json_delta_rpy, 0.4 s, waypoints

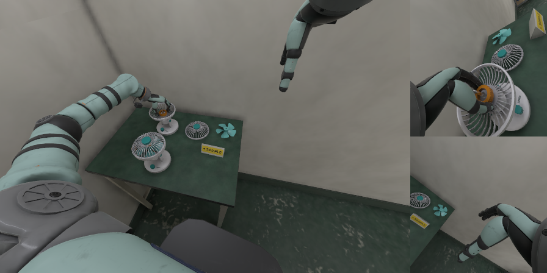R 406 -2 467, -1 0 -100, 100 0 -1, 81, tips 13 -10 103, 18 89 104, 3 90 105. L 555 462 117, -1 1 -100, -80 59 1, 42, tips 15 -11 105, 18 -65 105, 4 -65 105. Base. Camera 118 34 594, 58 26 -77, 37 -93 -3

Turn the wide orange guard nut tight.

{"right": {"position": {"x": -1.4, "y": -0.8, "z": 0.6}, "rotation": {"roll": 0.0, "pitch": -0.1, "yaw": 0.0}}, "left": {"position": {"x": 0.0, "y": -1.6, "z": 1.1}, "rotation": {"roll": -0.4, "pitch": -0.2, "yaw": 43.3}, "grip": 0.55, "thumb": {"thumb_x": 0.4, "thumb_y": 0.6, "thumb_z": 0.0}, "index": {"index_x": 0.0, "index_y": -2.5, "index_z": 0.0}, "middle": {"middle_x": 0.0, "middle_y": -1.7, "middle_z": -0.1}}, "base": {"forward": -0.1, "left": 0.1, "turn_left": 0.0}}
